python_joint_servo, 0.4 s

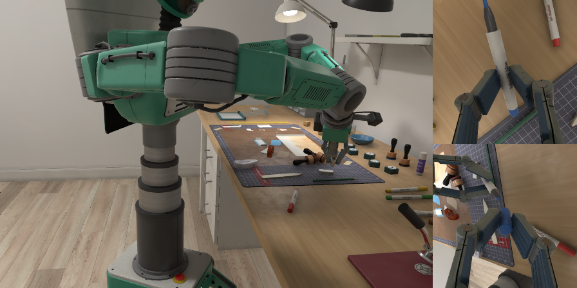R joints 100 36 76 99 123 46 -132, 524 -60 160, 1 66 -75, 0 -75 -66, 13. L joints 102 27 67 94 -60 -44 -38, 530 44 100, 0 -53 -85, -100 0 1, 12. Torso joints 229. Base. Camera 522 -946 416, -31 90 -29, 94 34 3
right.servo_j([1.747, 0.629, 1.319, 1.720, 2.144, 0.798, -2.296])
right.gripper.move(0.013)
left.servo_j([1.776, 0.479, 1.165, 1.642, -1.051, -0.774, -0.660])
left.gripper.move(0.012)
torso.move(0.229)
base.move(0.000, 0.000, 0.000)

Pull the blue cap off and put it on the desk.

right.servo_j([1.874, 0.444, 1.080, 1.623, 1.983, 1.008, -2.139])
right.gripper.move(0.000)
left.servo_j([1.815, 0.165, 1.010, 1.403, -1.155, -1.007, -0.484])
left.gripper.move(0.000)
